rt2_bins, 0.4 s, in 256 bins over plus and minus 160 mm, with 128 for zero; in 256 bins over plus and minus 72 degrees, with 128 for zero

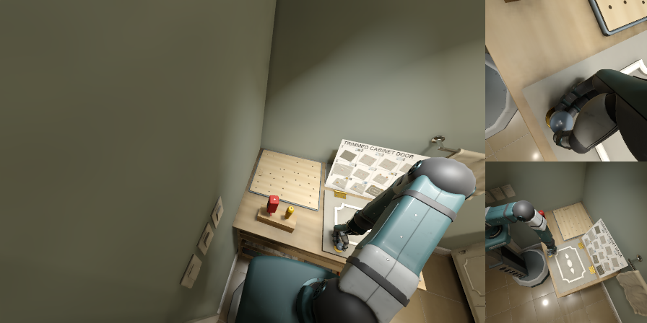R 357 -180 53, -57 -21 -80, 74 29 -61, 24, tips 7 26 123, 25 64 126, 4 66 124. Base. Camera 13 194 967, 60 18 -78, 28 -96 0

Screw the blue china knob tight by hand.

0 128 128 128 128 128 128 108 133 117 129 127 141 128 130 139 129 128 128 128
